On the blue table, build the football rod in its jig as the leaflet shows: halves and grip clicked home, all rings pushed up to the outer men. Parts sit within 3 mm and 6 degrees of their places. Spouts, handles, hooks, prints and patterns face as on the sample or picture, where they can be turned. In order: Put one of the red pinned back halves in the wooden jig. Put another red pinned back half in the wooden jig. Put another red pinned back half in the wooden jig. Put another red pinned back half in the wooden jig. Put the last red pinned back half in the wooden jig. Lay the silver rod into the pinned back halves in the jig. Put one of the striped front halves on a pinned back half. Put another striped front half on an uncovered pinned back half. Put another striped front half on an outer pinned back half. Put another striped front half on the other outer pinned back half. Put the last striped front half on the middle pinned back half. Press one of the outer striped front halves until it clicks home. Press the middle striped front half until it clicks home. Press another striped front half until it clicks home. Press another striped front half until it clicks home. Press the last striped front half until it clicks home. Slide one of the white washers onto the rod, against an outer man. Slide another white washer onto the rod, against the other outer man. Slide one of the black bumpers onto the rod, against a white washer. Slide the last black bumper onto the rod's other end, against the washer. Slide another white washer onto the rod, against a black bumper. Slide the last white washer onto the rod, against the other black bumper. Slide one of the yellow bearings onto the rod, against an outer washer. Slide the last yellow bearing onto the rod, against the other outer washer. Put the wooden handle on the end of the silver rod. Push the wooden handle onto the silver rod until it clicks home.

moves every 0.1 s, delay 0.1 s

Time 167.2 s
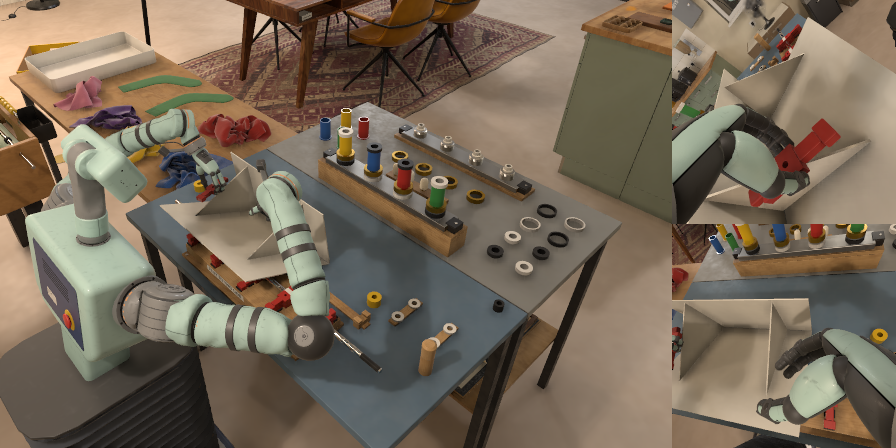C539 R458702507428559537569554548037t512515605i518564606m504564605e488707420 L412735577500600500417500556028t513482604i518442605m504441604e328721600

B498497500
hold
B499498500
hold
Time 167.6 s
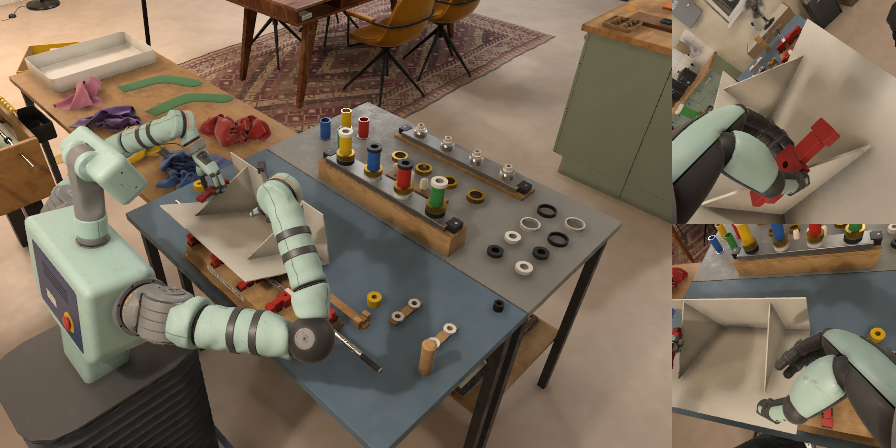C539 R458702506428559537569554548037t512515605i518564606m504564605e488707419 L412735576500600500417500556028t513482604i518442605m504441604e328721599

B499499500
B499499500
hold
hold
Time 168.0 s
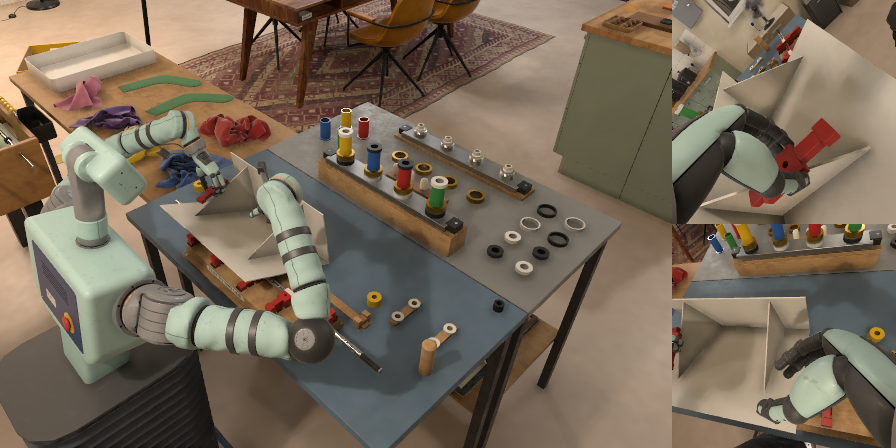C539 R458702505428559537569554548037t512515605i518564606m504564605e489707418 L412735576500600500417500556028t513482604i518442605m504441604e328721598

B499498500
B495492500
B489482500
B482471500
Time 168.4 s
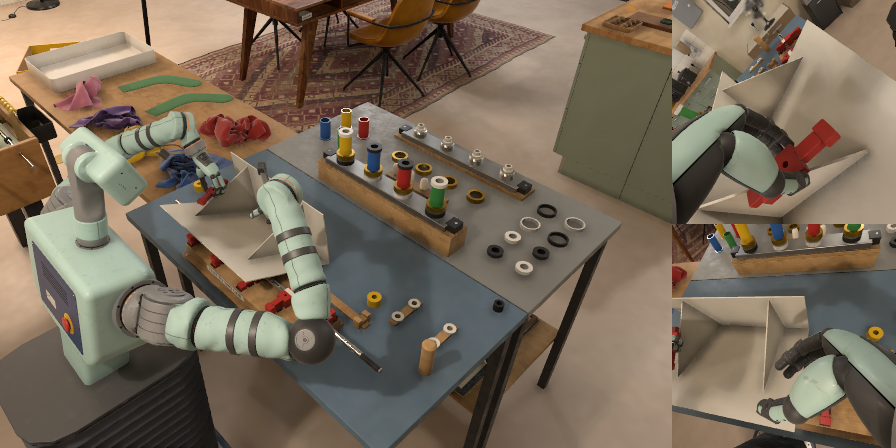C539 R458702503428559537569554548037t512515605i518564606m504564605e490706414 L413736573500600499417501556028t513482604i518442605m504441604e329721594

Li500506499m499502500 B476461500
B472454501
B469449501
B469448500
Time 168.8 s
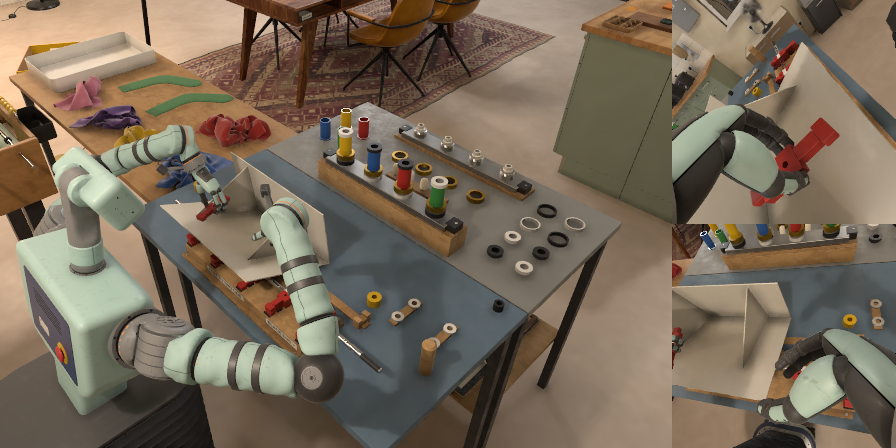C539 R463702482428559537569554548037t512515605i518564606m504564605e493706397 L417735552500600500417500556028t513481604i518441605m503441605e333720578

B470451500
B473457500
B478464500
B484474500
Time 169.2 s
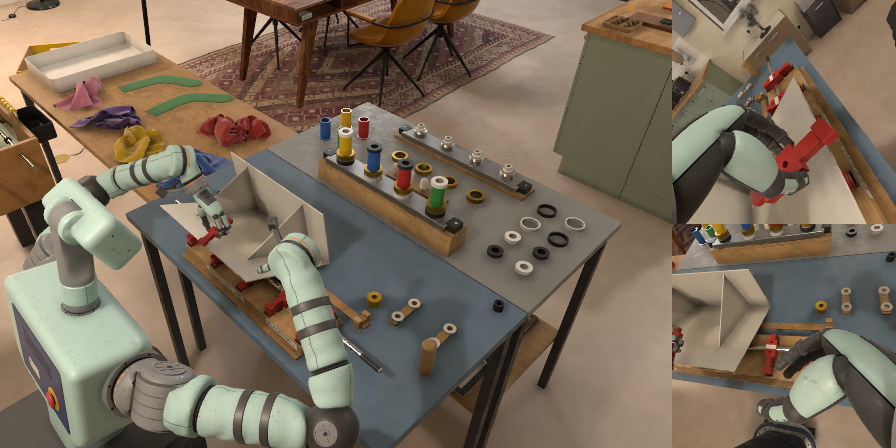C539 R468702458428559537569554549037t512515605i518564606m504564605e498707374 L422735528500600500417500556028t513481604i518441605m503441605e338721554

B491485500
hold
hold
hold
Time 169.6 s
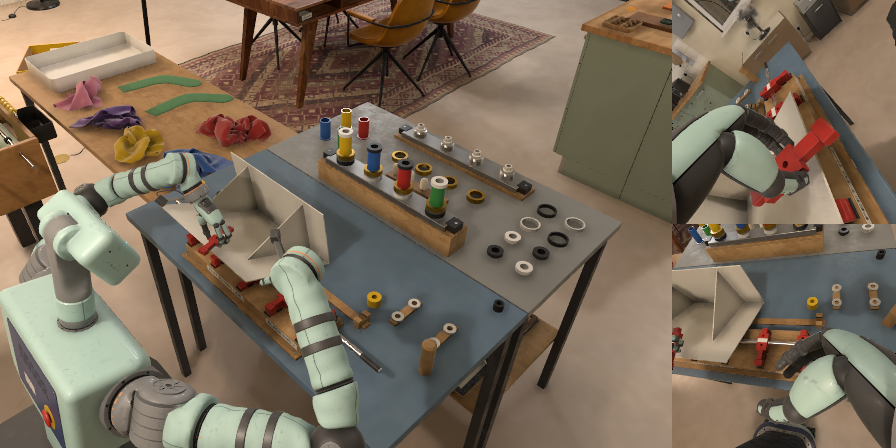C539 R469702452428559537569554548037t512515605i518564606m504564605e500707366 L424735522500600500417500556028t513481604i518441605m503441605e339721545

hold
hold
hold
hold
